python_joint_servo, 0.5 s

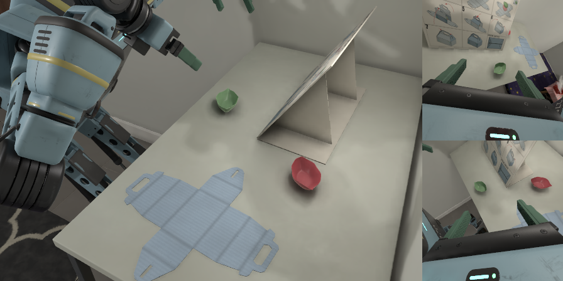R joints 103 64 -21 133 -67 91 19, 374 -218 1118, 35 58 -74, 82 -57 -5, 103. L joints 44 126 -8 140 -16 18 -34, 414 228 1060, 51 -66 -55, -66 -71 25, 110. Torso joints 346. Base. Camera 597 -851 1443, -18 75 -64, 97 23 0
right.servo_j([1.797, 1.117, -0.373, 2.323, -1.178, 1.584, 0.328])
right.gripper.move(0.103)
left.servo_j([0.773, 2.198, -0.133, 2.443, -0.283, 0.306, -0.592])
left.gripper.move(0.110)
torso.move(0.346)
base.move(0.000, 0.000, 0.000)

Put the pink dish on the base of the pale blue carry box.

right.servo_j([1.892, 1.024, -0.599, 2.305, -1.476, 1.700, 0.668])
right.gripper.move(0.099)
left.servo_j([0.774, 2.197, -0.133, 2.442, -0.283, 0.307, -0.592])
